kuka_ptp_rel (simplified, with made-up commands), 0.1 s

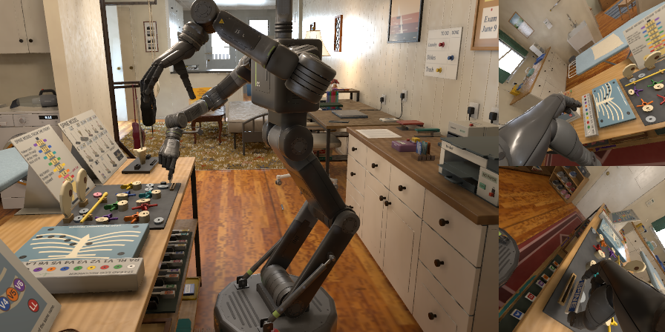R joints 33 52 -61 104 68 -44 -38, 375 -170 821, 17 -5 -98, 27 96 0, 43, tips 15 8 124, 15 87 125, 6 45 63, -10 41 57, -22 41 51. L joints 73 70 -45 111 72 -90 35, 424 356 1185, 0 1 -100, -100 0 0, 96, tips 15 12 123, 21 -106 124, 4 -106 125, -13 -107 122, -28 -104 102. Torso joints 367. Base. Camera 557 1439 1297, -29 -92 -27, -95 31 -2

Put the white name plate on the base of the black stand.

R: PTP_REL {A1 -0.20, A2 2.55, A3 0.79, A4 -1.60, A5 5.34, A6 0.62, A7 -5.52}
R: GRIP(28.0)
